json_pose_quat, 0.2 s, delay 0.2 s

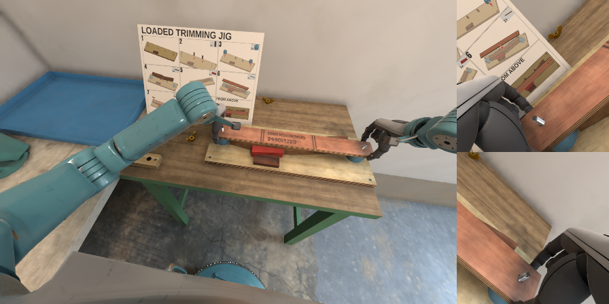R 555 -348 62, 0 0 -100, 100 0 0, 33, tips 15 13 124, 15 78 125, 6 45 63. L 554 110 52, 0 0 -100, -100 0 0, 44, tips 15 -6 124, 15 -87 125, 6 -44 70. Base. Camera 170 12 488, 57 10 -82, 17 -99 0
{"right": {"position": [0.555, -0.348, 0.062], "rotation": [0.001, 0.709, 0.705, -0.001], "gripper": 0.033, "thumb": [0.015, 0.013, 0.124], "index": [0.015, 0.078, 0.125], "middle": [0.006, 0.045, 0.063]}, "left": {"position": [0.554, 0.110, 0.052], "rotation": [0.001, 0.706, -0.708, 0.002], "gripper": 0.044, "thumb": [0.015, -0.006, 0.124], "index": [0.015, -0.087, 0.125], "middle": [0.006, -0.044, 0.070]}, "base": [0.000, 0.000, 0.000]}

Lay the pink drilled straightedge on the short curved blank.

{"right": {"position": [0.555, -0.348, 0.061], "gripper": 0.036, "thumb": [0.015, 0.012, 0.124], "index": [0.015, 0.080, 0.126]}, "left": {"gripper": 0.051, "thumb": [0.015, -0.002, 0.124], "index": [0.015, -0.091, 0.125], "middle": [0.006, -0.044, 0.074]}}
